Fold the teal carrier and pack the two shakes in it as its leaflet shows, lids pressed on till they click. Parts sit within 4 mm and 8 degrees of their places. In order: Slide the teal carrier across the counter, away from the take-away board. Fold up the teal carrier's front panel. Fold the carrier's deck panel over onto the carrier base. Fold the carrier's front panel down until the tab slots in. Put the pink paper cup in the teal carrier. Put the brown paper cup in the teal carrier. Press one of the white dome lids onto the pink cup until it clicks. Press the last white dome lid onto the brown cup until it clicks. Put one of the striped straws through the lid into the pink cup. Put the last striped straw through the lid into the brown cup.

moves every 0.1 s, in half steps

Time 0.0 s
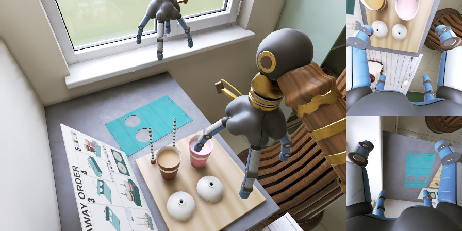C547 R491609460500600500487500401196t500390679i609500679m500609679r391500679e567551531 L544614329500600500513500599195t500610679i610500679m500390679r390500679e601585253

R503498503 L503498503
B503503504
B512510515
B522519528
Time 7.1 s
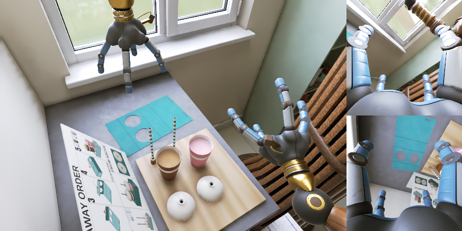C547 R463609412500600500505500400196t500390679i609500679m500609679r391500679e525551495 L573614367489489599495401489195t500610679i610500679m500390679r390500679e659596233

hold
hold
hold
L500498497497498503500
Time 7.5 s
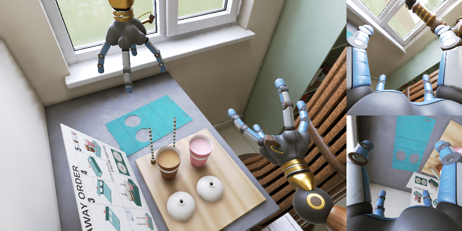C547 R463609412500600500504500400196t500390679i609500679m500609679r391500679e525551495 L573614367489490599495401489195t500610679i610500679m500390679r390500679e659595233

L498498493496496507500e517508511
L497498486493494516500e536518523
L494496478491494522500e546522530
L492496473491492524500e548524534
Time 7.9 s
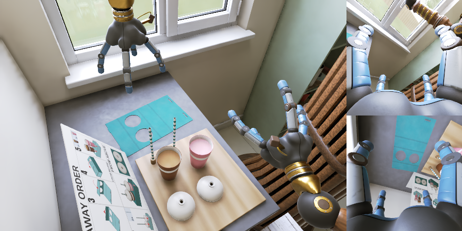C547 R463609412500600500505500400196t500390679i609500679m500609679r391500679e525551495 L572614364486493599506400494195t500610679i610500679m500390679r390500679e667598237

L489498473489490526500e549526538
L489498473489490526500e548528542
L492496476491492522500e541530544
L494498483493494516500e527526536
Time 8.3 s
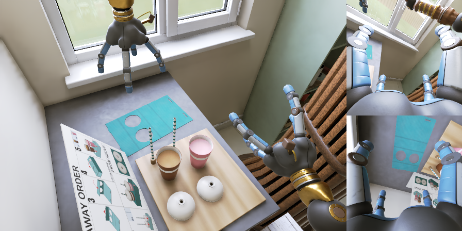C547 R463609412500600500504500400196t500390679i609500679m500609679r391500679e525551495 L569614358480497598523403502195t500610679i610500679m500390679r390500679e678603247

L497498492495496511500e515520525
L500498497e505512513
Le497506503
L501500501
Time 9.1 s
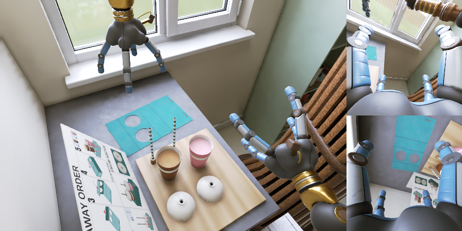C547 R463609412500600500505500400196t500390679i609500679m500609679r391500679e525551495 L568614356478499598530405505195t500610679i610500679m500390679r390500679e681606250

L487492534497504503500e471542519
L476488557493506504500e439542503
L468486575492506506500e408536484
L463484586490506507500e389538486
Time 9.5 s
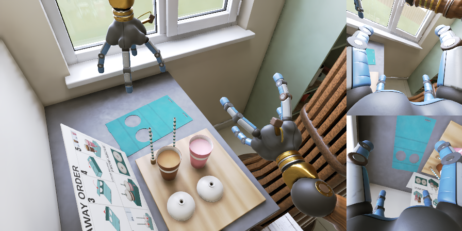C547 R463609413500600500504500400196t500390679i609500679m500609679r391500679e525551495 L562612370483502598534406508195t500610679i610500679m500390679r390500679e668614251

L463484589490508507500e390560517
L464482587490508507500e392562533
L464482587490506507500e385548529
L466484583492506506500e383538530
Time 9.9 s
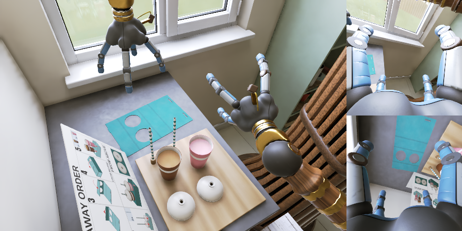C547 R463609412500600500505500400196t500390679i609500679m500609679r391500679e525551495 L553608389490509599539409512195t500610679i610500679m500390679r390500679e643626256

L467486579492506506500e389536539
L467486576492504506500e395534547
L470486573492504506500e407534558
L471486572492504506500e428546588
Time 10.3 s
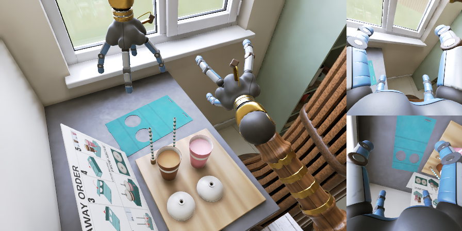C547 R463609412500600500505500400196t500390679i609500679m500609679r391500679e525551495 L545606406495515599544411516195t500610679i610500679m500390679r390500679e620634266

L479488554495502506500e459544588
L491494527497500503500e483526553
L499498510499500501500e494512527
L500498506499500501500e494508521
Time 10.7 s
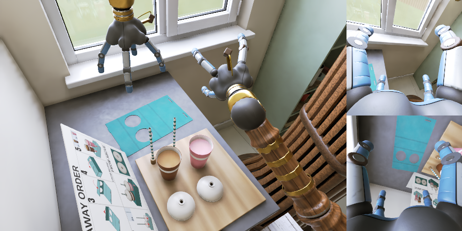C547 R463609413500600500505500400196t500390679i609500679m500609679r391500679e525551495 L543605412496517598546413517195t500610679i610500679m500390679r390500679e614640279

L499500507e492508520
L497498509e492508520
L497496509499502501500e494510527
R503498500 L499498507e495512531
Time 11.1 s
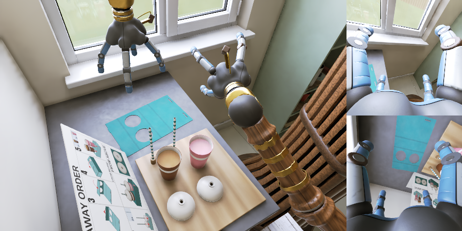C547 R463609413500600500504500400196t500390679i609500679m500609679r391500679e525551495 L542604414497518598547413517195t500610679i610500679m500390679r390500679e613642284

L500498508499502501500e497512533
L499498507e497512533
L499498507499500501500e498512534
L497500509499500501500e507520554
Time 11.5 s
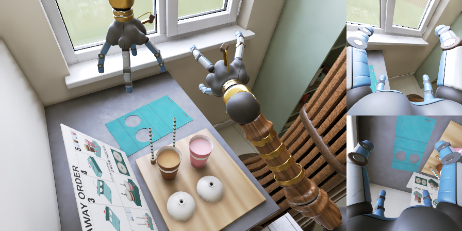C547 R463609413500600500504500400196t500390679i609500679m500609679r391500679e525551495 L541604415497519598548414518195t500610679i610500679m500390679r390500679e613645290

L499500510497500503500e523532596
L497498509497500503500e531534628
L497498509e530526641
L500500508497502500500e527516643
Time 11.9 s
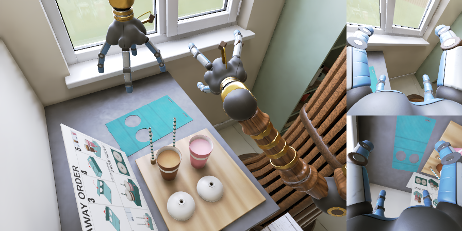C547 R463609413500600500504500400196t500390679i609500679m500609679r391500679e525551495 L540604418497519598549415518195t500610679i610500679m500390679r390500679e620652315

L502500507e523506645
L506502508497502500500e518500618
L507504507e510496583
L506504505497502500500e503494566
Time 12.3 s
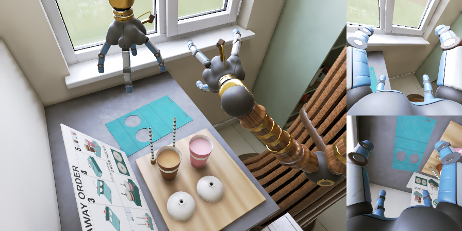C547 R463609413500600500504500400196t500390679i609500679m500609679r391500679e525551495 L539604420499521598549415519195t500610679i610500679m500390679r390500679e623652338

L503502506e499492562
L500498506497502500500e498490561
L496498513494504503500e489484572
L489502526490508507500e476474596
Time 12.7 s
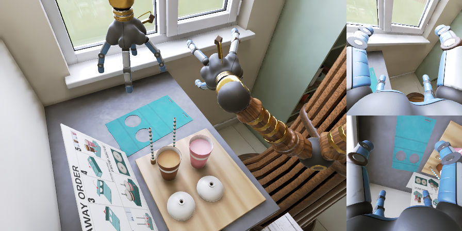C547 R463609413500600500504500400196t500390679i609500679m500609679r391500679e525551495 L538605423501523597551416520195t500610679i610500679m500390679r390500679e623650350

L484504537488510510500e462470602
L483504542485512510500e455468586
L486510536481516512500e447470560
L488516527478518515500e444476533
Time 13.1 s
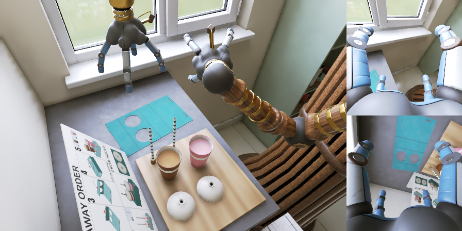C547 R463609413500600500504500400196t500390679i609500679m500609679r391500679e525551495 L534607431510536593561424523195t500610679i610500679m500390679r390500679e614644368

L492520514479518516500e451486509
L497520506482516513500e456494486
L499518504483514512500e455500469
L500518503485512510500e456502462
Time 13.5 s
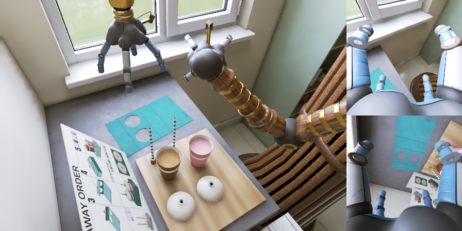C547 R463609413500600500505500400196t500390679i609500679m500609679r391500679e525551495 L533612433516550585571435525195t500610679i610500679m500390679r390500679e604642365

L500518503485512510500e459502462
L502518504486514512500e459498464
L502518504488514510500e459496464
L500518503486512509500e458494466
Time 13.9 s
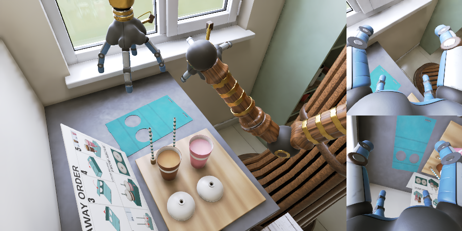C547 R463609413500600500504500400196t500390679i609500679m500609679r391500679e525551495 L533617434520561577579443524195t500610679i610500679m500390679r390500679e595642357

L500518503485512510500e457492467
L500520506483516512500e454490467
L500520506483516512500e451486468
L500522506482516513500e450484469
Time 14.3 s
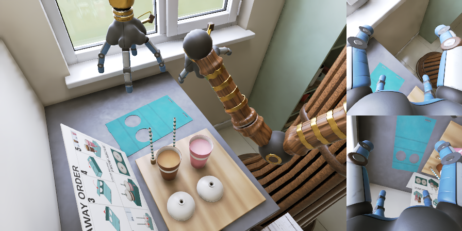C547 R463609413500600500504500400196t500390679i609500679m500609679r391500679e525551495 L532623435522573565586454522195t500610679i610500679m500390679r390500679e585640350

L500526506481520515500e447480469
L499528507479522516500e441474472
L499528507476522516500e441470475
L502528507476520516500e443466479
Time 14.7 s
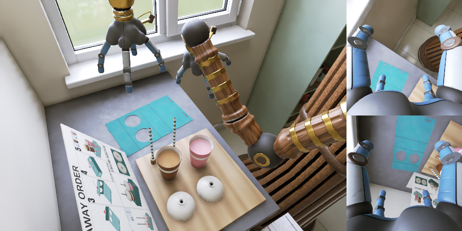C547 R463609413500600500504500400196t500390679i609500679m500609679r391500679e525551495 L531630437522585547594468513195t500610679i610500679m500390679r390500679e573635343

L502528507476520516500e444466483
L500530508476522516500e447464489
L499530507476522516500e450462494
L499528507478520518500e455462499
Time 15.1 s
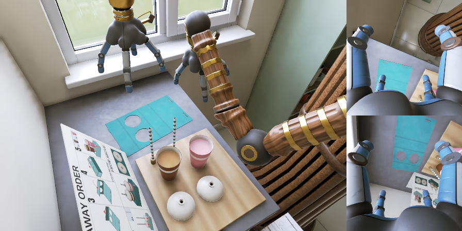C547 R463609413500600500505500400196t500390679i609500679m500609679r391500679e525551495 L531638438517595527598482502195t500610679i610500679m500390679r390500679e562627341

L502528507478520518500e456464503
L502528507478520515500e459462508
L502528507478520515500e464464512
L502524507482518513500e469468512
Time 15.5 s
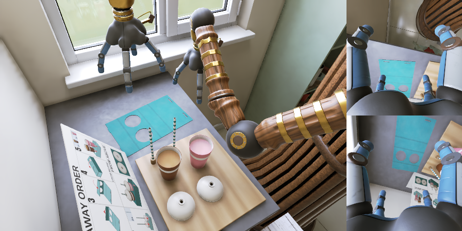C547 R463609413500600500505500400196t500390679i609500679m500609679r391500679e525551495 L530645439508599508599493488195t500610679i610500679m500390679r390500679e553619343

L502516504488512510500e476474508
L500508500493506507500e482480502
L501502499497504503500
hold
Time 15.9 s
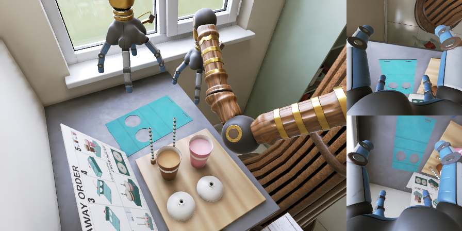C547 R463609413500600500505500400196t500390679i609500679m500609679r391500679e525551495 L530647440504600503599497483195t500610679i610500679m500390679r390500679e550615344

hold
hold
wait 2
L503498494
hold
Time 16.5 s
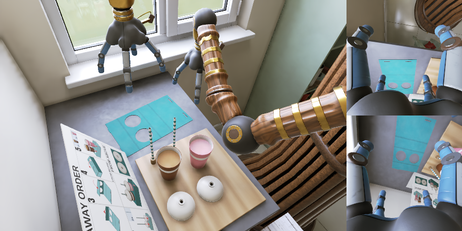C547 R463609413500600500504500400196t500390679i609500679m500609679r391500679e525551495 L530647439504600503599497483195t500610679i610500679m500390679r390500679e550616343

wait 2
Ri502500499r498500499
Ri510500496r490500496
Ri521500490r479500490
Ri525500487r475500487
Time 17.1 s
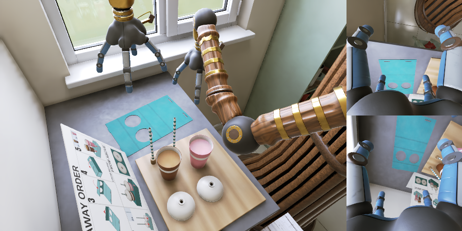C547 R463609413500600500504500400196t500390679i619500675m500609679r381500675e525551495 L530647439504600503599497483195t500610679i610500679m500390679r390500679e550616343

Ri521500487r479500487
Ri516500489r484500489
Ri512500491r488500491
hold
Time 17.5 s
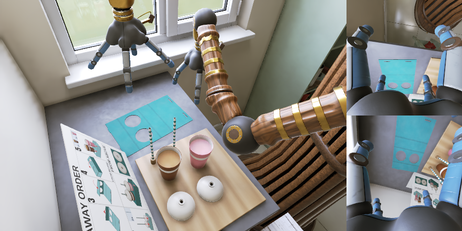C547 R463609413500600500505500400196t500390679i643500660m500609679r357500660e525551495 L530647439504600503599497483195t500610679i610500679m500390679r390500679e550616343

hold
R503504497500506500500t500504500m500496500 L492510503e487484496
R501510496500512500500t500510500m500490500 L478520509e474470492
R498518493501520499500t500512500m500488500 L467528515e464458494
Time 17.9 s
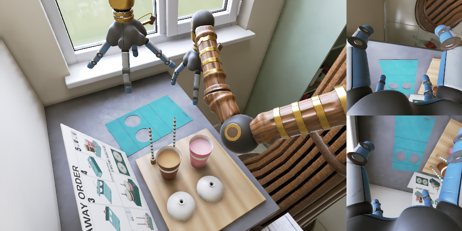C547 R463610413500600500500500400191t500395679i645500659m500605679r355500659e525552495 L527649441504600503599497483195t500610679i610500679m500390679r390500679e547612343

R498526493503528500500t500510500m500489500 L464538518e463454495
R500530492503532500500t500507500m500489500 L468546514501498499500e472464495
R501532490501534499500t500505500m500489500 L479550508e490488499
R498532490501534499500t500505500m500489500 L492546503
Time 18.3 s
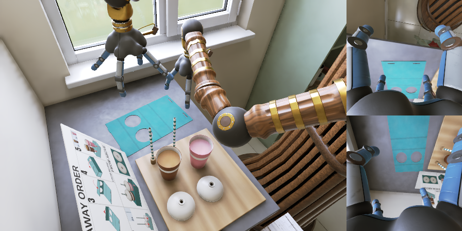C547 R462617411502600501476502403165t500407679i645500659m500590679r355500659e525556493 L520660444505600502599496484195t500610679i610500679m500390679r390500679e542606343

R498532490503534500500t500506500m500489500 L500536500
R500532492503534500500t500507500m500489500 L503520497
R500532492501536499500t500508500m500489500
R497532492501536499500t500508500m500489500
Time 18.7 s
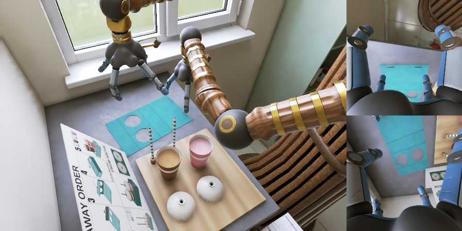C547 R461625410504600502450504414143t500415679i645500659m500577679r355500659e524561489 L520665444505600503599496484195t500610679i610500679m500390679r390500679e543608342

R498532490503534500500t500508500m500489500e498516484
R500532492503534500500t500508500m500488500e497514483
R500530492503534500500t500508500m500488500e497520480
R500532492501534499500t500508500m500488500e498522482
